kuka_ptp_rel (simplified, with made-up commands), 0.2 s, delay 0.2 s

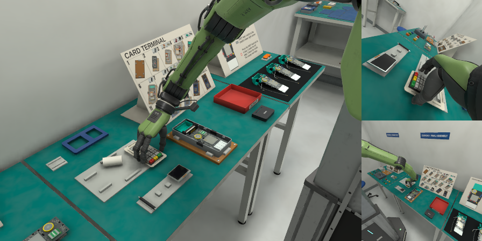R joints -49 49 50 50 42, 85 -544 845, 18 3 -98, 97 17 19, 76, tips 15 1 124, 24 92 126, 6 92 125, -10 41 66. Torso joints 880. Base. Camera 455 33 1443, -53 -63 -57, -76 65 0

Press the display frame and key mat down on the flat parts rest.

PTP_REL {A1 0.08, A2 -0.04, A3 -0.11, A4 0.04, A5 -0.04}
GRIP(76.5)
